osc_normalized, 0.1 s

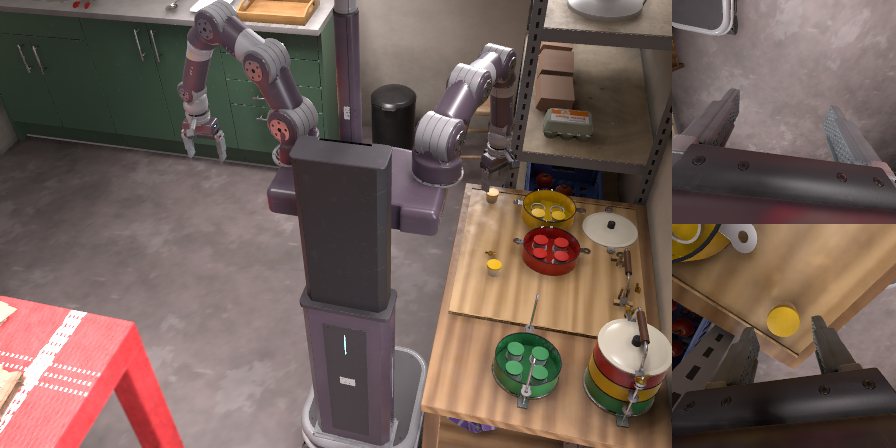R 449 -325 82, 1 -1 -100, -75 66 -1, 60. L 173 528 266, 0 0 -100, 0 100 0, 94. Base. Camera -1248 -347 1396, 71 24 -67, 27 -96 -5

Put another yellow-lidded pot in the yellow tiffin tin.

[0.003, -0.003, -0.067, 0.000, 0.000, 0.000, -0.27, 0.000, 0.000, 0.000, 0.000, 0.000, 0.000, -1.00, 0.000, 0.000, 0.000]
